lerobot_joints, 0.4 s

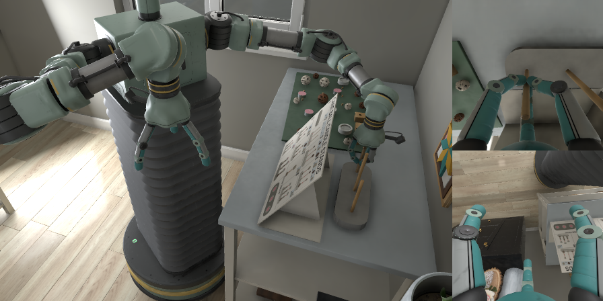R joints 105 37 -77 111 -120 133 119, 424 -156 371, 0 0 -100, 0 100 0, 142, tips 0 -82 147, 71 41 147, -71 41 147. L joints 75 58 -88 73 -122 92 -39, 524 475 84, 0 0 -100, 90 -44 0, 3, tips 0 8 146, 9 -5 146, -9 -5 146. Torso joints 397. Base. Camera 965 -391 857, -63 44 -65, 58 82 0
{"right_j1.pos": 104.8, "right_j2.pos": 36.9, "right_j3.pos": -77.1, "right_j4.pos": 111.4, "right_j5.pos": -119.8, "right_j6.pos": 133.3, "right_j7.pos": 119.3, "right_grip.pos": 100, "right_thumb_x.pos": 0.0, "right_thumb_y.pos": -81.8, "right_thumb_z.pos": 146.7, "right_index_x.pos": 70.7, "right_index_y.pos": 40.8, "right_index_z.pos": 146.7, "right_middle_x.pos": -70.7, "right_middle_y.pos": 40.8, "right_middle_z.pos": 146.7, "left_j1.pos": 75.4, "left_j2.pos": 58.4, "left_j3.pos": -88.5, "left_j4.pos": 72.6, "left_j5.pos": -121.6, "left_j6.pos": 92.0, "left_j7.pos": -39.1, "left_grip.pos": 2, "left_thumb_x.pos": 0.0, "left_thumb_y.pos": 7.6, "left_thumb_z.pos": 145.9, "left_index_x.pos": 9.3, "left_index_y.pos": -5.4, "left_index_z.pos": 146.2, "left_middle_x.pos": -9.5, "left_middle_y.pos": -5.4, "left_middle_z.pos": 146.1, "t1.pos": 396.6, "forward.pos": 0.0, "left.pos": 0.0, "turn_left.pos": 0.0}

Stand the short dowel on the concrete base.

{"right_j1.pos": 104.8, "right_j2.pos": 36.9, "right_j3.pos": -77.1, "right_j4.pos": 111.4, "right_j5.pos": -119.8, "right_j6.pos": 133.3, "right_j7.pos": 119.3, "right_grip.pos": 100, "right_thumb_x.pos": 0.0, "right_thumb_y.pos": -81.8, "right_thumb_z.pos": 146.7, "right_index_x.pos": 70.7, "right_index_y.pos": 40.8, "right_index_z.pos": 146.8, "right_middle_x.pos": -70.7, "right_middle_y.pos": 40.8, "right_middle_z.pos": 146.8, "left_j1.pos": 75.4, "left_j2.pos": 58.4, "left_j3.pos": -88.5, "left_j4.pos": 72.4, "left_j5.pos": -121.6, "left_j6.pos": 92.0, "left_j7.pos": -39.2, "left_grip.pos": 1, "left_thumb_x.pos": 0.0, "left_thumb_y.pos": 9.0, "left_thumb_z.pos": 145.8, "left_index_x.pos": 9.7, "left_index_y.pos": -5.3, "left_index_z.pos": 146.3, "left_middle_x.pos": -10.0, "left_middle_y.pos": -5.7, "left_middle_z.pos": 146.2, "t1.pos": 396.6, "forward.pos": -0.1, "left.pos": -0.1, "turn_left.pos": 0.0}
